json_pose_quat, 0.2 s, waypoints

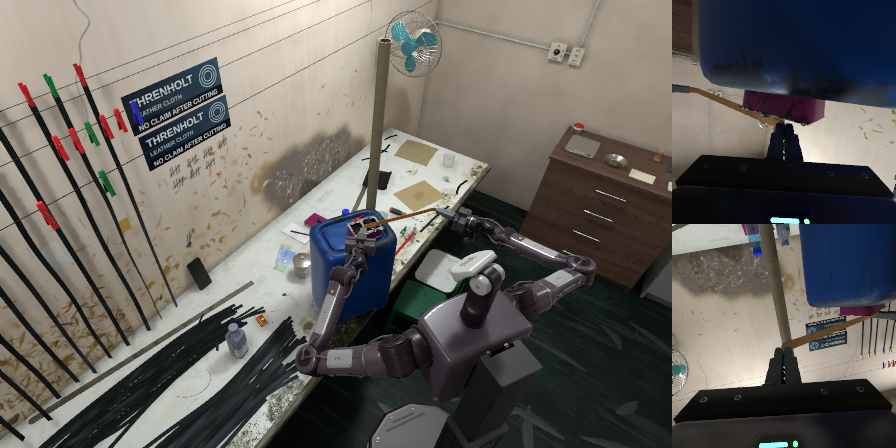R 613 -302 499, 81 58 0, -58 81 9, 2. L 610 59 527, 82 -55 -17, 55 83 -3, 2. Base. Camera -429 654 1706, 66 -30 -69, -41 -91 1
{"right": {"position": [0.613, -0.302, 0.499], "rotation": [0.662, -0.187, 0.683, 0.246], "gripper": 0.002}, "left": {"position": [0.610, 0.059, 0.527], "rotation": [0.614, 0.210, 0.735, -0.197], "gripper": 0.002}, "base": [0.000, 0.000, 0.000]}

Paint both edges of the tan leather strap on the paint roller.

{"right": {"position": [0.614, -0.327, 0.499], "rotation": [0.664, -0.185, 0.683, 0.241], "gripper": 0.000}, "left": {"position": [0.613, 0.037, 0.529], "rotation": [0.569, 0.193, 0.773, -0.206], "gripper": 0.000}, "base": [0.000, 0.001, 0.000]}
